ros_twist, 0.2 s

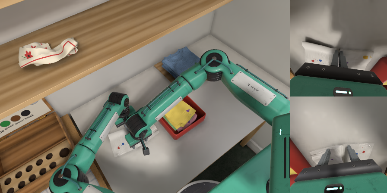R 496 153 35, 8 0 -100, 1 100 0, 57. L 604 156 15, -17 0 -99, -1 -100 0, 4. Base. Camera 134 279 938, 52 -26 -81, -53 -84 -7

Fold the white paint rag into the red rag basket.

right_twist: {linear: {x: 0.000, y: 0.000, z: 0.000}, angular: {x: 0.00, y: 0.00, z: 0.00}}
right_gripper: {position: 0.057}
left_twist: {linear: {x: 0.001, y: 0.000, z: 0.010}, angular: {x: 0.00, y: 0.00, z: 0.00}}
left_gripper: {position: 0.000}
cmd_vel: {linear: {x: 0.000, y: 0.000}, angular: {z: 0.00}}
